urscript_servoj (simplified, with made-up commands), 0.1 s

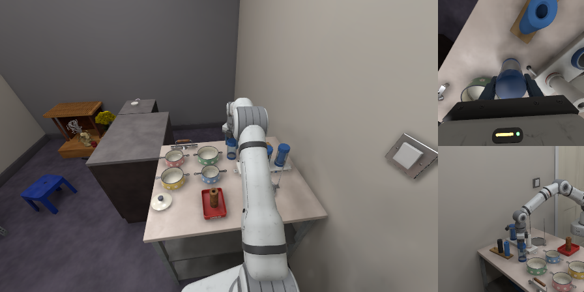R joints 15 53 63 0 64 -143, 728 -181 875, 0 0 -100, -79 -61 1, 57. Torso joints 448. Base. Camera 6 124 1491, 74 -23 -63, -30 -95 0
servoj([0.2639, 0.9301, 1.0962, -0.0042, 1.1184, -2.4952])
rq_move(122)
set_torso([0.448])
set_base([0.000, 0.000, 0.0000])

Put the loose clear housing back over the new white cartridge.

servoj([0.2638, 0.9232, 1.0918, -0.0042, 1.1296, -2.4995])
rq_move(141)
